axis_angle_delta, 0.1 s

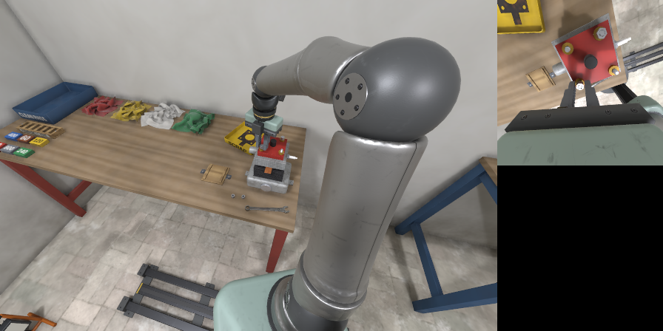R 499 5 222, 0 0 -100, -68 -73 0, 18. Head -10 48. Camera 10 137 681, 66 -11 -75, -17 -99 0

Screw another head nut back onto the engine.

position: 0.0 0.0 0.0; rotation: 0.02 0.00 1.00 3.1; gripper: 0.0
head: -0.1 0.0
